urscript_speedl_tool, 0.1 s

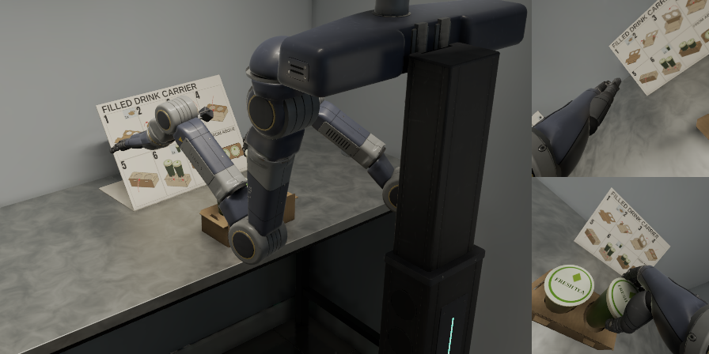R -18 703 1607, -10 99 13, -65 -16 74, 76, tips 15 2 124, 21 94 125, 4 93 125, -12 91 121, -27 92 108. L -273 670 1467, -12 98 13, 65 18 -74, 28, tips 56 -104 74, 27 -143 97, 4 -150 106, -17 -145 97, -40 -123 86. Base. Camera 1727, 0 42 91, 100 1 0

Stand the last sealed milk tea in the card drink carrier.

speedl(in_tool([0.002, -0.022, 0.128, 0.00, 0.00, 0.00]), a=5) # right
rq_move(92) # right
set_thumb([0.000, 0.000, 0.000]) # right
set_index([0.000, 0.000, 0.000]) # right
set_middle([0.000, 0.000, 0.000]) # right
set_ring([0.000, 0.000, 0.000]) # right
set_little([0.000, 0.000, 0.000]) # right
speedl(in_tool([0.000, 0.000, 0.000, 0.00, 0.00, 0.00]), a=5) # left
rq_move(181) # left
set_thumb([0.000, 0.000, 0.000]) # left
set_index([0.000, 0.000, 0.000]) # left
set_middle([0.000, 0.000, 0.000]) # left
set_ring([0.000, 0.000, 0.000]) # left
set_little([0.000, 0.000, 0.000]) # left
set_base([0.000, 0.000, 0.00])
